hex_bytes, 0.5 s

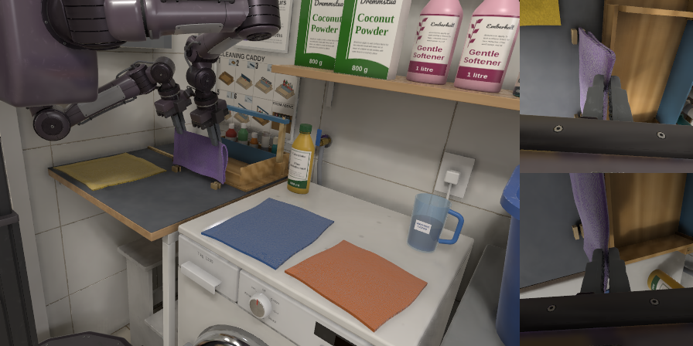R -111 314 1104, 21 94 27, 59 -34 73, 5. L -242 313 1210, 22 94 26, 60 -34 72, 6. Base. Camera 1321, 3 35 94, 100 -8 0

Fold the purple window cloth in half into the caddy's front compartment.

82DA289307E67FA7FCEFF835A27934800800800EED800800800
